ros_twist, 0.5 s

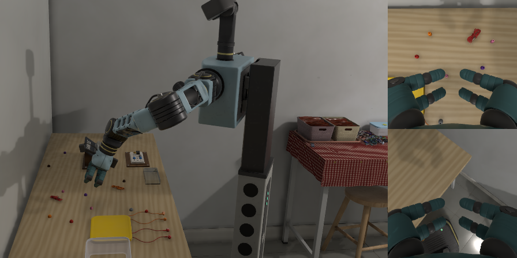R 408 -390 86, 39 -18 -90, -42 -91 0, 21, tips 19 -19 109, 19 18 109, -19 18 109, -19 -18 109. L 405 396 85, 39 18 -90, 43 -90 0, 21, tips 19 19 109, 19 -19 109, -19 -19 109, -19 19 109. Base. Camera -342 1778 765, 26 -92 -29, -96 -28 6

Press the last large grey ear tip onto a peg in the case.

right_twist: {linear: {x: 0.003, y: -0.001, z: -0.002}, angular: {x: 0.00, y: 0.00, z: 0.00}}
right_gripper: {position: 0.021}
right_thumb: {thumb_x: 0.000, thumb_y: 0.000, thumb_z: 0.000}
right_index: {index_x: 0.000, index_y: 0.000, index_z: 0.000}
right_middle: {middle_x: 0.000, middle_y: 0.000, middle_z: 0.000}
right_ring: {ring_x: 0.000, ring_y: 0.000, ring_z: 0.000}
left_twist: {linear: {x: 0.003, y: -0.001, z: -0.001}, angular: {x: 0.00, y: 0.00, z: 0.00}}
left_gripper: {position: 0.021}
left_thumb: {thumb_x: 0.000, thumb_y: 0.000, thumb_z: 0.000}
left_index: {index_x: 0.000, index_y: 0.000, index_z: 0.000}
left_middle: {middle_x: 0.000, middle_y: 0.000, middle_z: 0.000}
left_ring: {ring_x: 0.000, ring_y: 0.000, ring_z: 0.000}
cmd_vel: {linear: {x: -0.073, y: 0.024}, angular: {z: 0.001}}
